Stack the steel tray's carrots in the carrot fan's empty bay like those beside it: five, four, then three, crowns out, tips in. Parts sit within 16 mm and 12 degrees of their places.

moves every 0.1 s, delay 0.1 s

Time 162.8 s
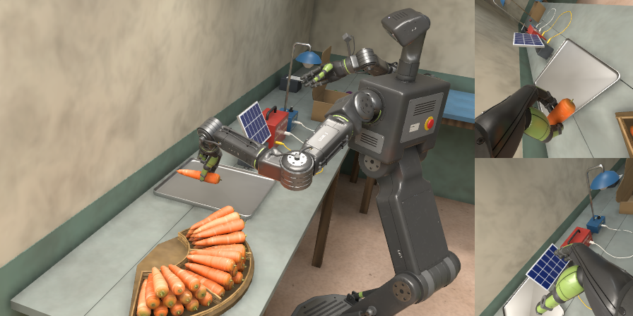C524 R574633743418548469478524595096t515488623i521606624m504606625r487607622l472604602e666633787 L485694639470595502470493405026t514474624i524433626m506434625r490458556l478458551e552654578

L497498445494498502500
L505498445494498501500
L513499445495499499500e521503488
L518498447495499497500e521500488
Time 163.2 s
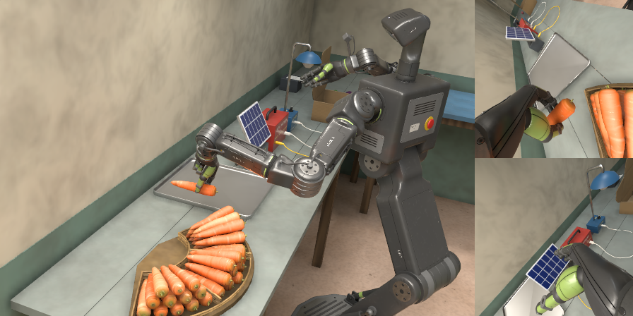C524 R574633743418548469478523595096t515488623i521606624m504606625r487607622l472604602e666633787 L485694619469595495472486405026t514474624i524433626m506434625r490458556l478458551e558656576

L520498448494499496500e519499489
L520499448493499495500e517497490
L520499448492498494500e514495491
L519499448491498493500e512491491
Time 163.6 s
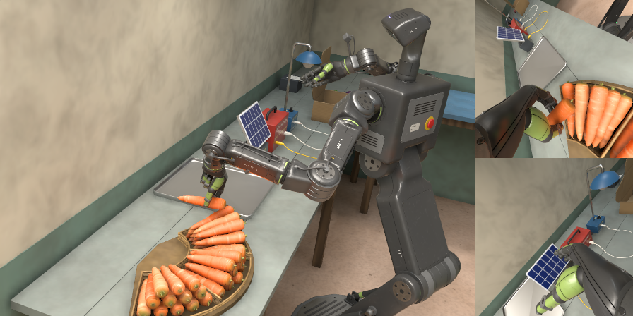C524 R574633743418548469478523595096t515488623i521606624m504606625r487607622l472604602e666633787 L495693593475596486472479406026t514474624i524433626m506434625r490458556l478458551e568655570

L520500448489498493500e510489491
L520500449487497493500e510489492
L519501453486497495500e509496495
L516503460487498496500e508502498
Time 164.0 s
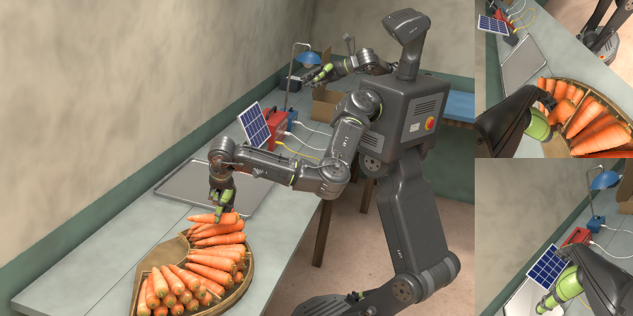C524 R574633743418548469478523595096t515488623i521606624m504606625r487607622l472604602e666633787 L502693574484595472472468409026t514474624i524433626m506434625r490458556l478458551e571651567

L513507469492499498500t502485496i500508498m499506498
L509509479
L506506489498500500500
hold
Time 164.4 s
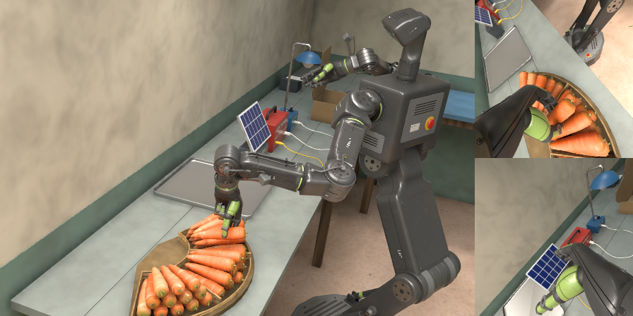C524 R574633743418548469478523595096t515488623i521606624m504606625r487607622l472604602e666633787 L507697561487592463472460412025t514474624i525433626m506434625r490458556l478458551e575652566

hold
hold
hold
L501506500500499499500
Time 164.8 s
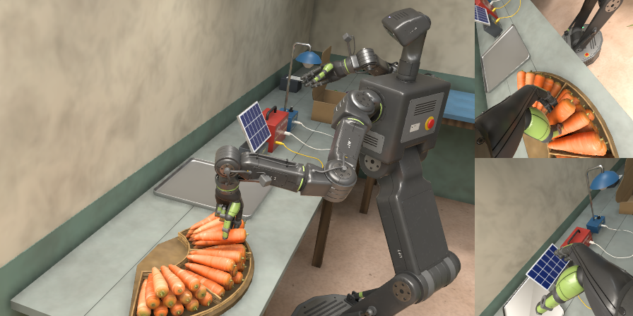C524 R574633743418548469478523595096t515488623i521606624m504606625r487607622l472604602e666633787 L507697561487592462472460413025t514474624i525433626m506434625r490458556l478458551e575652566

L501513500499499498500
L501514500
L501512500
L502509500
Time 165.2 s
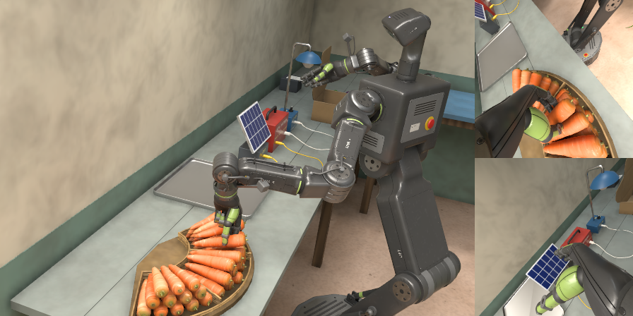C524 R574633743418548469478523595096t515488623i521606624m504606625r487607622l472604602e666633787 L507703561489592461472460413025t514474624i525433626m506434625r490458556l478458551e575654567

L502507500t502489498i499506499m500505499
L501504500t501496499i500502499m500502499
Lt500501500i500499500m500499500
Lt500503500i500497500m500497500
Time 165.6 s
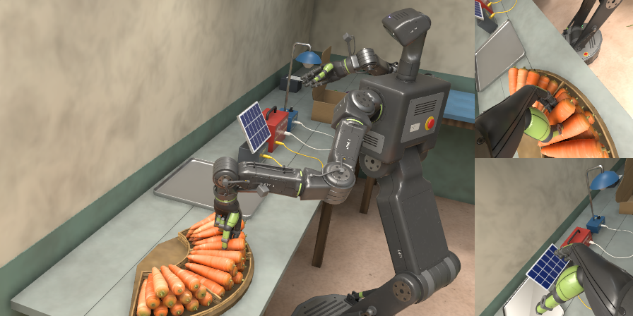C524 R575633743418548469478523595096t515488623i521606624m504606625r487607622l472604602e666633787 L507705561489591461472460413027t514475624i525432626m506434625r490458556l478458551e575654567

Li500498500
hold
L501498500
L502492501t501501500
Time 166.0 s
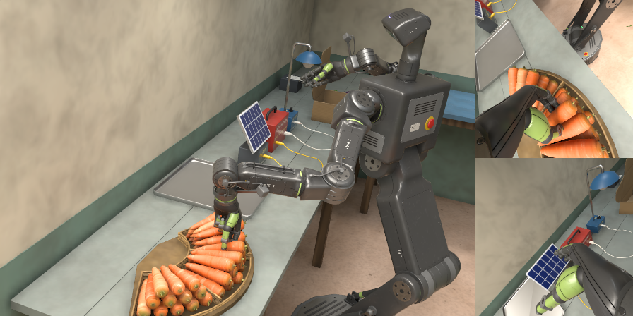C524 R574633743418548469478523595096t515488623i521606624m504606625r487607622l472604602e666633787 L507705561489592461472460413031t514476624i525430625m506431626r490458556l478458551e575654567

L502485503i500499500
L501478503t500499500
L501474502501499500500t500505500i500494500m500493500r500501501l500501501
L501472500503496502500t500514500i500486500m500485500r500503503l501502504
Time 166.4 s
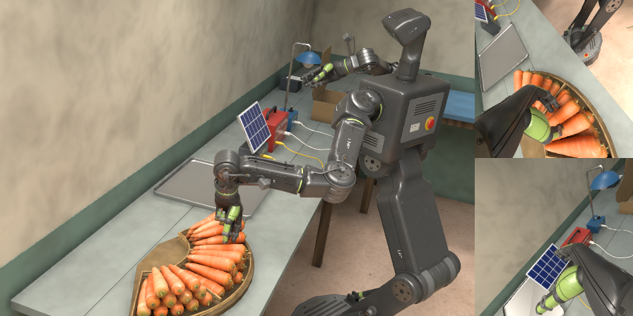C524 R574633743418548469478523595096t515488623i521606624m504606625r487607622l472604602e666633787 L508697562489592462473460412034t514477624i525428626m506429626r490458556l478458551e575652566

L502472500505493505500i499488500r500502506l500501503
L503472501506490508500l501502505
L503472501507487509500r500500503l500500503
L505471503508486509500r500500502l500500503
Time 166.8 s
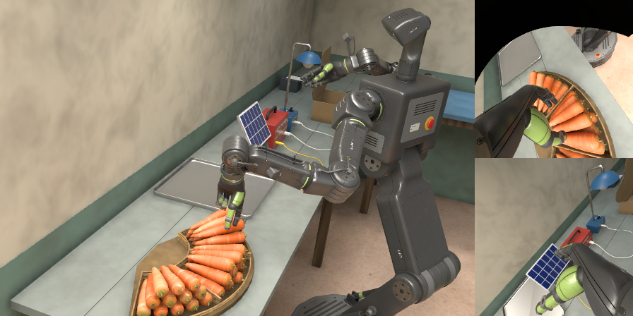C524 R574633743418548469478523595096t515488623i521606624m504606625r487607622l472604602e666633787 L508685562484593468490466406059t514491624i524416626m506416626r490460562l478460556e578653566

L506471504508486508500r500500502l500500502
L508471506508485507500r500500502
L510473508507485506500r500500502
L513477510507486506500r500500502l501500501e515508500
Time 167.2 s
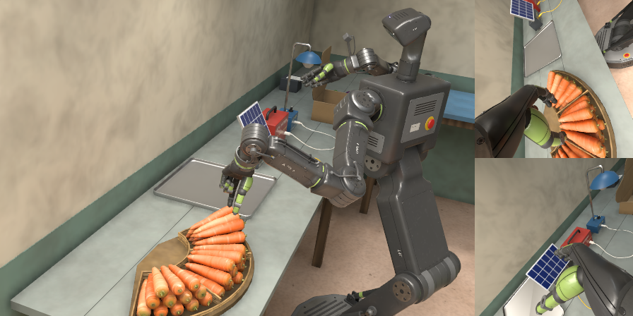C524 R574633743418548469478523595096t515488623i521606624m504606625r487607622l472604602e666633787 L511675564481595475511476403060t514491624i524416626m506416626r490460564l478460558e582656566

L514481511507487506500
L514486510506489505500
L511490508504492503500l500501501
L506495505502496501500
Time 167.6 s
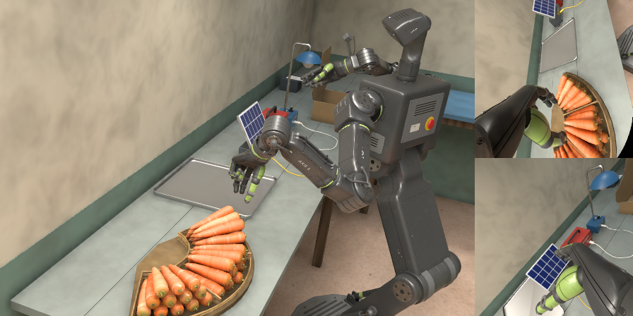C524 R575633743418548469478523595096t515488623i521606624m504606625r487607622l472604602e666633787 L516667568477595479531487406060t514491624i524416626m506416626r490460566l479461559e589661567

L502498503501499501500
hold
L501499501500500500500
hold
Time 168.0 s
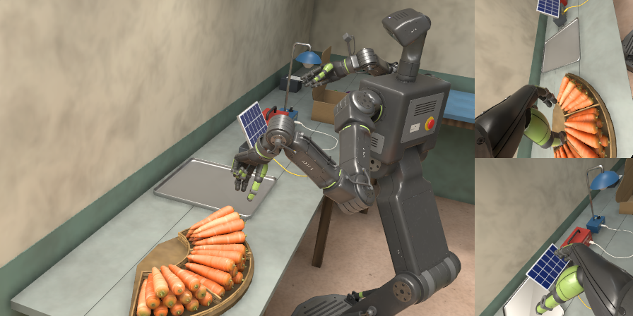C524 R574633743418548469478523595096t515488623i521606624m504606625r487607622l472604602e665633787 L517667569477595480532488406060t514491624i524416626m506416626r490460566l479461560e589661567

hold
hold
hold
hold
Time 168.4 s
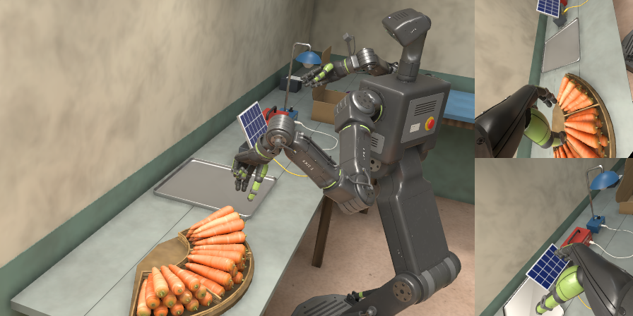C524 R575633743418548469478523595096t515488623i521606624m504606625r487607622l472604602e666633787 L517667569477595480532488406060t514491624i524416626m506416626r490460566l479461560e589661567

hold
hold
hold
hold
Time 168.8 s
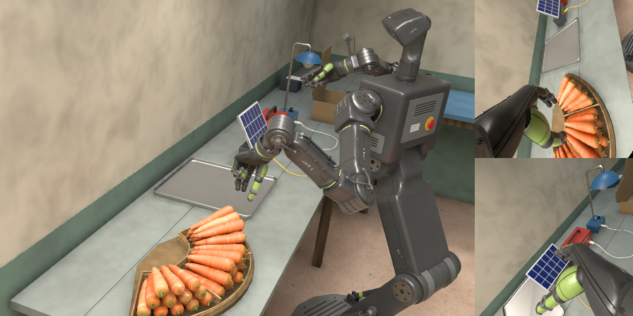C524 R574633743418548469478523595096t515488623i521606624m504606625r487607622l472604602e666633787 L517667569477595480532488406060t514491624i524416626m506416626r490460566l479461560e589661567

done
